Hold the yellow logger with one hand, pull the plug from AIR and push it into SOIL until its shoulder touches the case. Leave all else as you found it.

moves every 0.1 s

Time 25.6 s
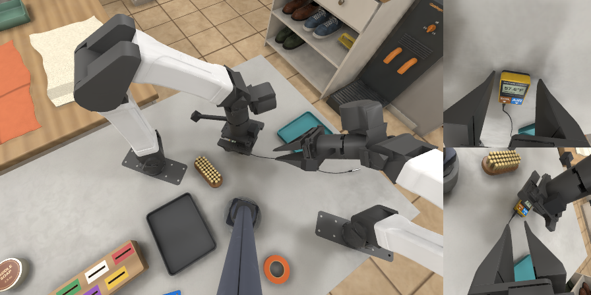C564 R535628309429565528469436571022 L507654330520598491535502594062

L490435505
L484445505
L478464501
L478482496
hold
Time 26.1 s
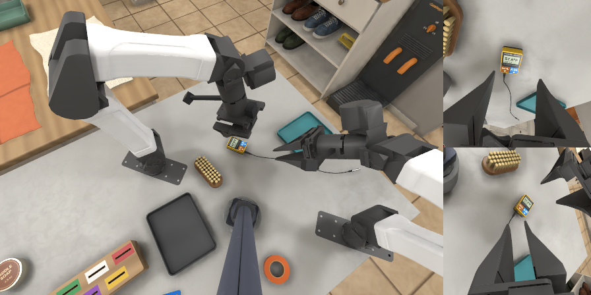C564 R535628309429565528469436571022 L505636333525596491535500594062

hold
hold
hold
hold
hold
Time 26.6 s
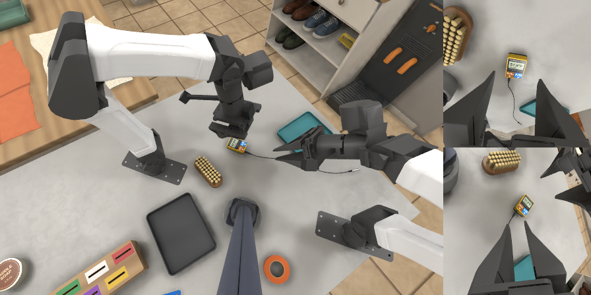C564 R535628309429565528469436571022 L502637332521597489535503593062

hold
hold
hold
hold
hold
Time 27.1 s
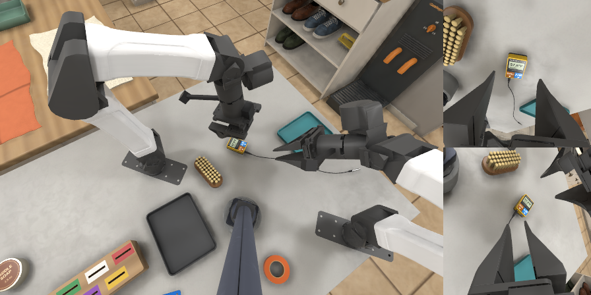C564 R535628309429565528469436571022 L502636332521597489535503593062

done
